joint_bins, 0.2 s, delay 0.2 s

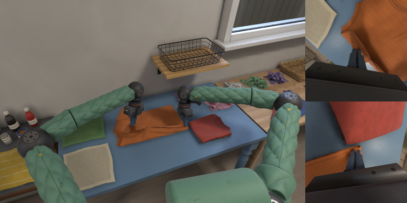R joints 110 57 -111 110 -71 91 -37, 684 -316 826, -24 1 -97, -97 5 24, 4. L joints 104 24 -95 96 106 -101 98, 740 -2 904, -13 19 -97, 43 -88 -23, 3. Torso joints 451. Base. Camera -35 186 1714, 72 -29 -64, -38 -93 -1

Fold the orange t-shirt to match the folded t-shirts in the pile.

126 126 128 123 131 130 126 4 123 124 127 114 129 125 119 2 128 128 128 128
